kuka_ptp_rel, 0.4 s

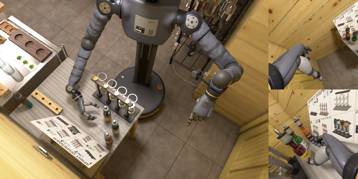R joints 13 23 -11 55 111 -57 -31, 526 -187 92, -7 93 -37, 100 8 1, 58, tips 15 10 125, 21 83 125, 4 83 125, -13 84 122, -27 86 109. L joints 54 58 -19 109 70 -97 16, 520 340 502, 0 0 -100, -97 26 0, 72, tips 15 12 123, 15 -106 124, 6 -44 74, -10 -40 66, -21 -39 60. Torso joints 861. Base. Camera 920 121 1463, -41 -8 -91, -27 96 4

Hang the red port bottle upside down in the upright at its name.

R: PTP_REL {A1 -0.13, A2 -0.57, A3 0.52, A4 -1.15, A5 0.95, A6 -0.85, A7 -0.68}
R: GRIP(58.2)
L: GRIP(71.5)
